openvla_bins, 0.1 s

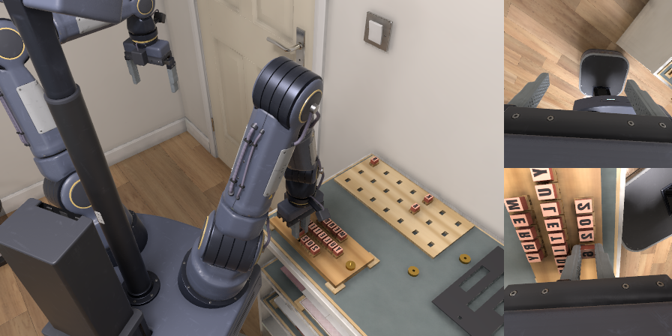R 123 160 1169, 5 72 69, -81 43 -39, 19. L -258 -227 1214, 5 73 68, 91 25 -33, 110. Base. Camera 984, -5 -73 -68

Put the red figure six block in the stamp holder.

128 130 129 128 128 128 0 128 128 128 128 128 128 255 128 128 128
